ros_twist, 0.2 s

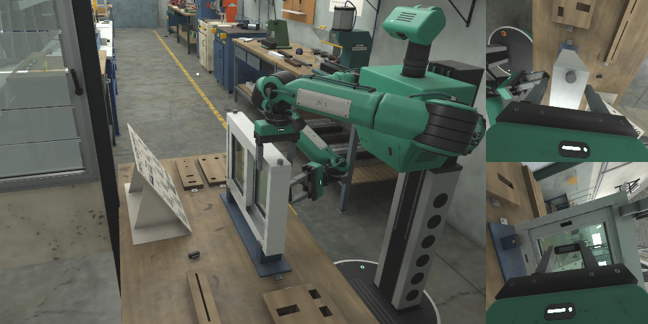R 523 131 1003, 92 38 -7, 11 -7 99, 49. L 605 181 1134, 0 0 -100, 100 0 0, 76. Base. Camera 964 1009 1577, -28 -85 -44, -95 30 2

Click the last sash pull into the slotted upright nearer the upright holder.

right_twist: {linear: {x: 0.030, y: 0.180, z: 0.004}, angular: {x: -0.20, y: -0.36, z: 0.43}}
right_gripper: {position: 0.040}
left_twist: {linear: {x: 0.000, y: 0.000, z: 0.000}, angular: {x: 0.00, y: 0.00, z: 0.00}}
left_gripper: {position: 0.076}
cmd_vel: {linear: {x: 0.000, y: 0.000}, angular: {z: 0.00}}
